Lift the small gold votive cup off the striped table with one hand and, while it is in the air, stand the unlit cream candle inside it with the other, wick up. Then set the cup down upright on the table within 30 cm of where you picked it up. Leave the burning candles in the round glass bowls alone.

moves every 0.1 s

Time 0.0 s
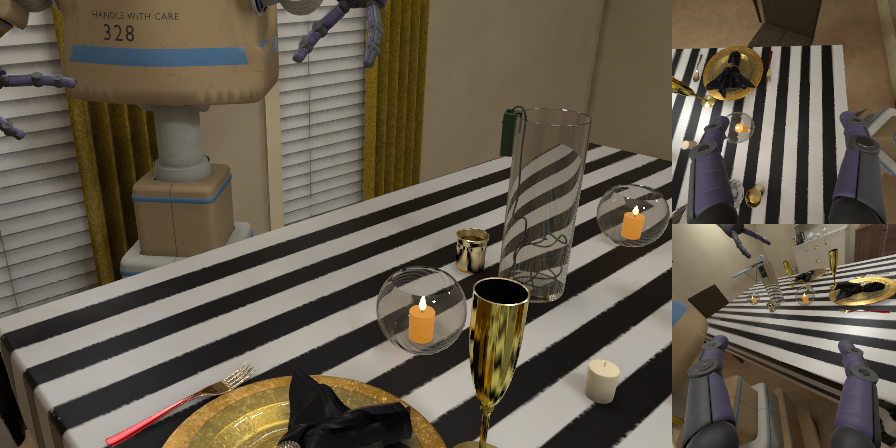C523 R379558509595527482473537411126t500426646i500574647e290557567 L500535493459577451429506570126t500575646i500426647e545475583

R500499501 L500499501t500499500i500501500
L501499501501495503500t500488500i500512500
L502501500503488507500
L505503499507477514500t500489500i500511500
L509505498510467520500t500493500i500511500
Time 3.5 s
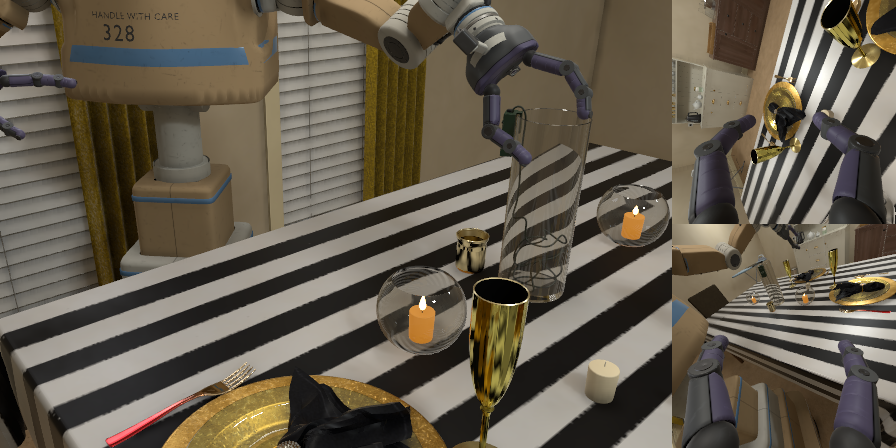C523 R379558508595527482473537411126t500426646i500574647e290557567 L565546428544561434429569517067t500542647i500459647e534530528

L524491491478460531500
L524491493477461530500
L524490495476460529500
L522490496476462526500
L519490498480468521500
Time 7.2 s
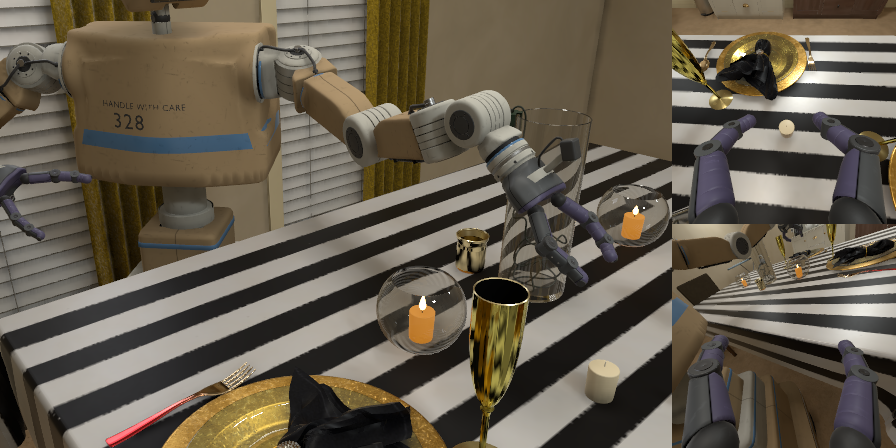C523 R379603508595527482473537411126t500426646i500574647e288600567 L581588423555563446430500429067t500542647i500459647e518570512

R499521502e499522498 L499520502e498523496
R500520501e499521497 L499519502e498522496
R500520501e500522497 L498520502e498523496
R500519501e500521497 L499518501e498522496
R499520501e499521498 L499519501e498522496
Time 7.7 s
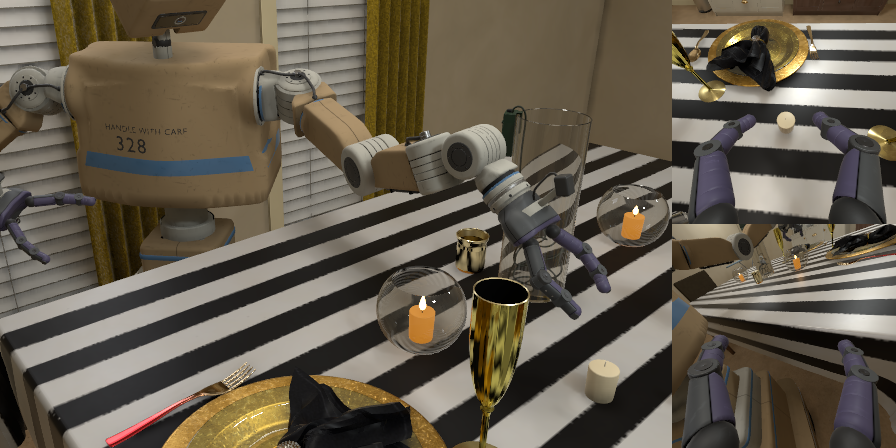C523 R379614509595527482473537411126t500426646i500574647e288611567 L581599423555563446430500429067t500542647i500459647e517583511

R499520501e499521498 L499519502e497522496
R500519501e499521498 L499518502e497522496
R500518501e499521497 L500517502e497521495
R499515501e498520496 L499514502e497519495
R499511501e499517496 L499510502e497515495
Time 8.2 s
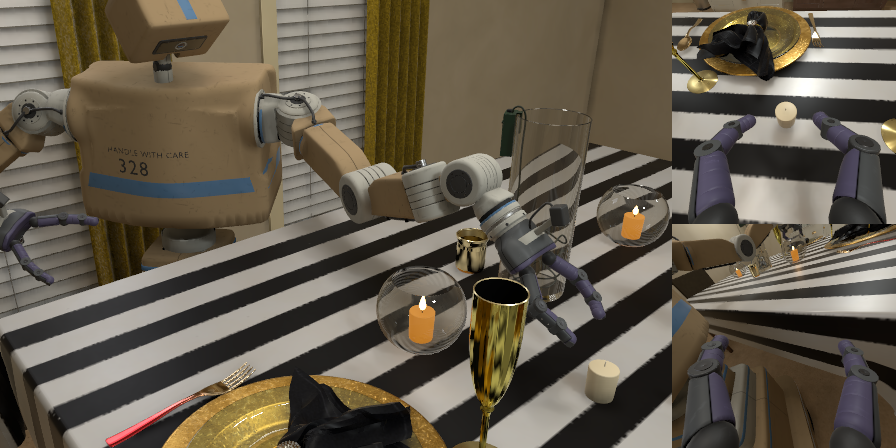C523 R379624508595527482473537411126t500426646i500574647e287622566 L581608423555563446430500429067t500542647i500459647e517595509

R500506502e500511497 L499505502e497508495
Re501505498 Le497501497
hold
hold
hold
hold
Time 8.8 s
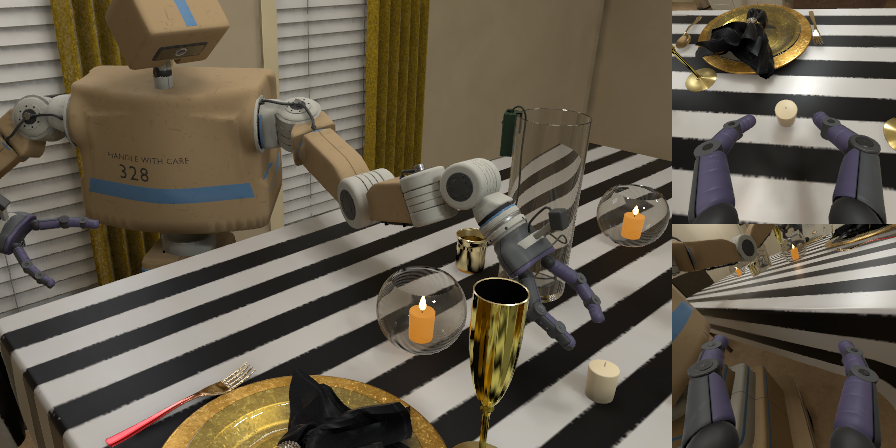C523 R379625509595527482473537411126t500426646i500574647e287625566 L581609423556563446430500429067t500542647i500459647e516597508

L501504500500502500500
L504510498499505500500t500496499i500506499
L507518496500509500500i500505500
L509524494500512500500t500495500i500505500
L510527492500511500500t500495500i500505500
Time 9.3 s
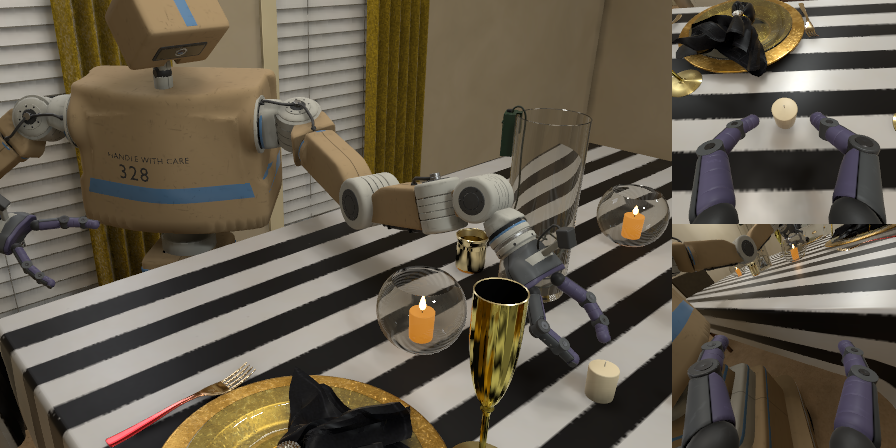C523 R379625509595527482473537411126t500426646i500574647e287625566 L583617421549564440423500437059t500539646i500463647e517598509

L510526491500509500500t500495500i500505500
L507518492499506500500t500499500i500502500
L504510496499503500500t500493499i500511498
R499499501 L501504499t500499500i500501500
L500502501t500494499i500508499
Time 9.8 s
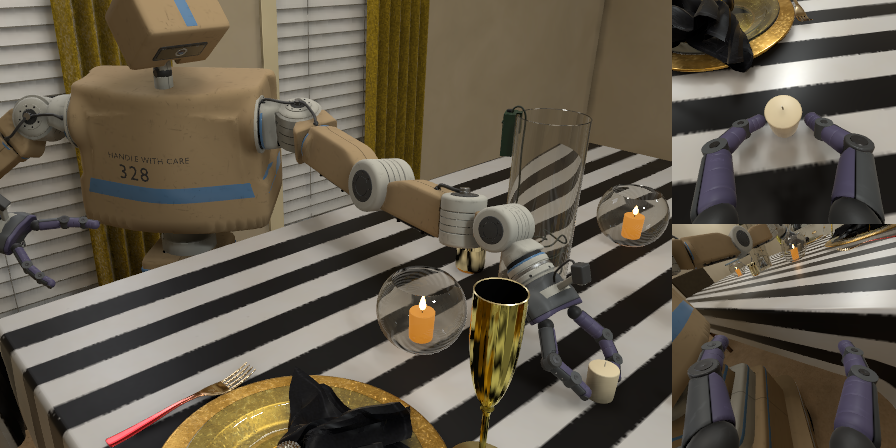C523 R379625509595527482473537411126t500426646i500574647e287625566 L587626417543563436417500444043t500531645i500471646e521591510

Lt500496501i500503501
L499499502
Lt500496501i500504501
Lt500495500i500505500
Lt500494500i500505500
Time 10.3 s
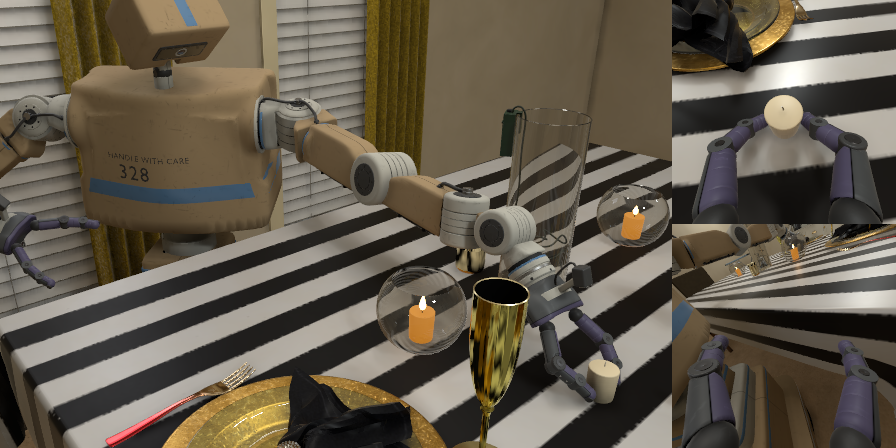C523 R379625509595527482473537411126t500426646i500574647e287625566 L587627416543563436417500444034t500526646i500476647e522588510

Lt500498499i500502499
Lt500493497i500512496
Lt500487495i500521492
Lt500483494i500525490
L498495503i500524491
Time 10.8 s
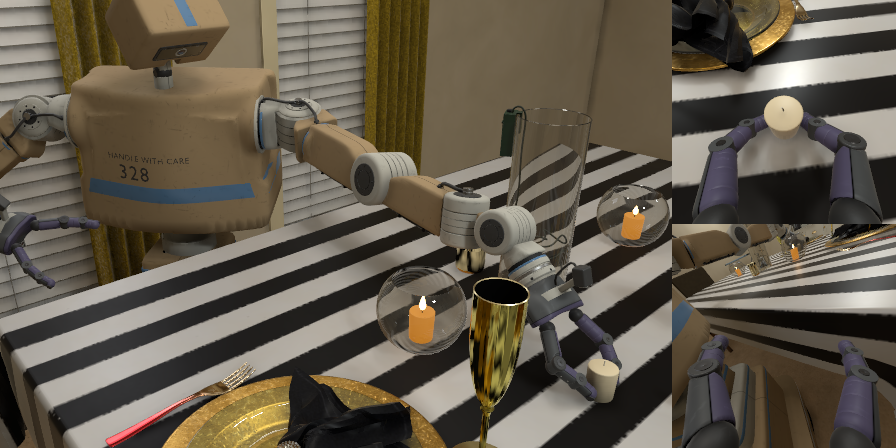C523 R379625509595527482473537411126t500426646i500574647e287625566 L587627416543563436417500444030t500524646i500478646e522588510

L497490503500499500500
L495483505500497500500
L493478507500494500500
L490474510500492500500
L488469512499490500500
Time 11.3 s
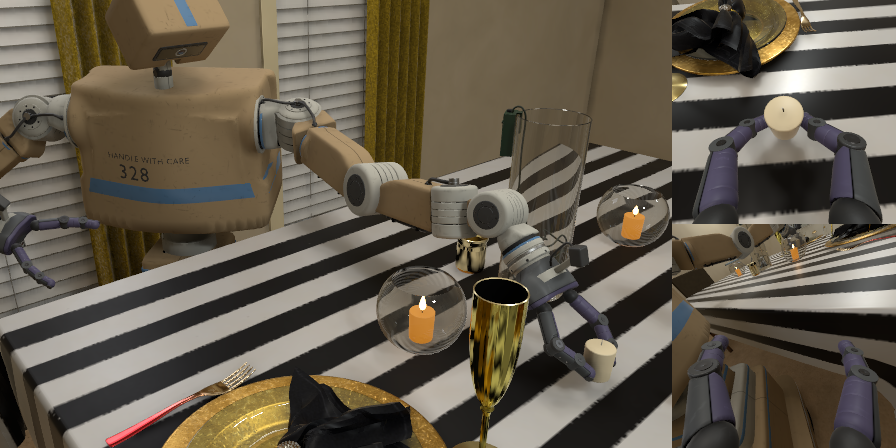C523 R379625509595527482473537411126t500426646i500574647e287625566 L585619419548564439421500438029t500524646i500478646e518593508

L487470511499491500500
L489477509500493500500
L493484507500495500500
L497492504500497500500
hold
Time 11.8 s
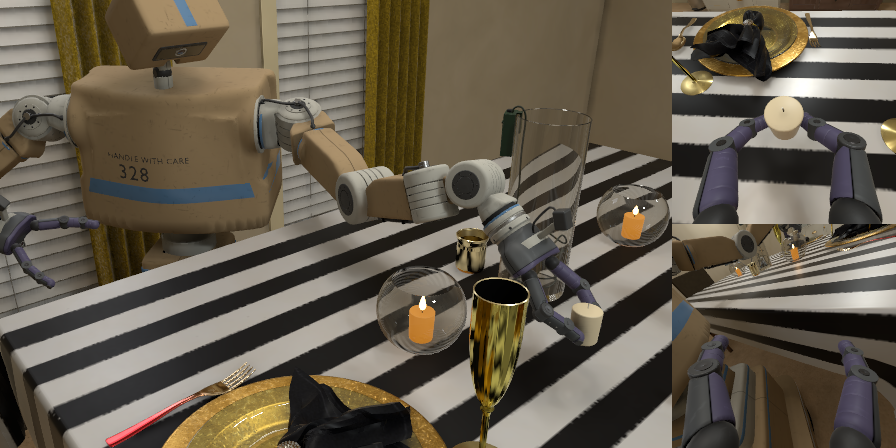C523 R379625509595527482473537411126t500426646i500574647e287625566 L581609422554563444429499430029t500524646i500478646e515595507

hold
hold
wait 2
L499497503
hold
L499497503
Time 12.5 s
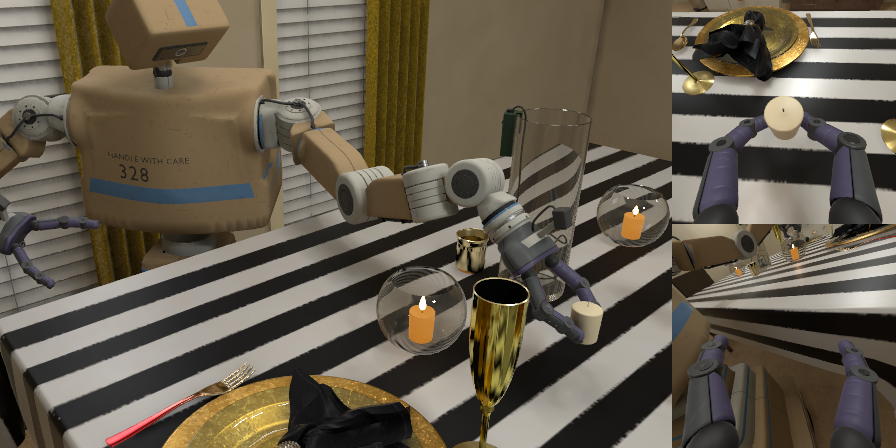C523 R379625509595527482473537411126t500426646i500574647e287625566 L581609422554563444429499430029t500524646i500478646e515595507

hold
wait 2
R499497501 L499496501
R499494501e500495498 L499492502e498491499
R500489501e501489499 L499487502e496485499
R500484501e501484499 L499483502e496478499
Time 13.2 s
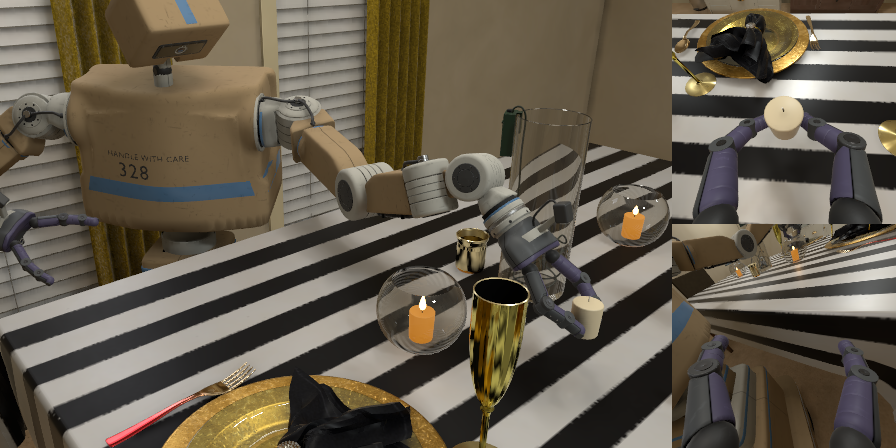C523 R379623509595527482473537411126t500426646i500574647e286622566 L581606423554563444429499430029t500524646i500478646e515592507

R500480501e501480499 L499479502e496473499
R499476501499500500500e501478499 L499476502e497470500
R499473501e501476498 L499471502e497466500
R499474501e501476498 L499473502e497467500
R499475501e501477498 L499475502e498469501
